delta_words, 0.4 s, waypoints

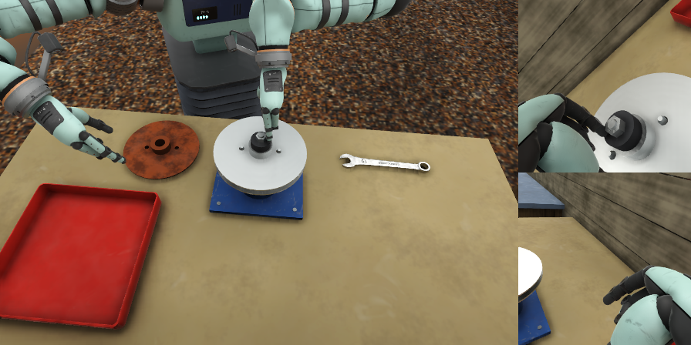R -241 402 327, 46 85 27, 51 0 -86, 43, tips 12 1 104, 13 78 105, 5 37 62. L 28 450 422, -1 100 0, -11 0 99, 34, tips 13 -8 105, 12 -72 106, 5 -36 62. Base. Camera 638, 2 83 56, 100 -3 0

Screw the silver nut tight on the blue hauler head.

R left 2 tipaway 0 open 1t500500500i500500500m500500500 L left 14 up 4 near 2 tipaway 0 open 1t500500500i501500499m500500500 B500500500
